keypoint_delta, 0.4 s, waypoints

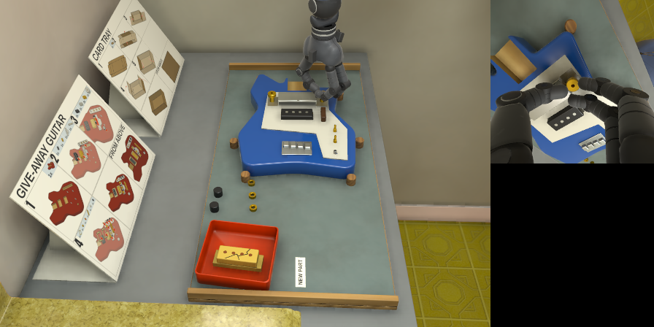R 168 827 1188, 1 100 -1, 71 -1 -70, 7, tips 0 -18 159, 15 18 161, -15 4 157. Base. Camera 911, -3 67 74, 100 5 0

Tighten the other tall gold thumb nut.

R497501504519499501481500498t500507497i500492497m500501500 B500500500
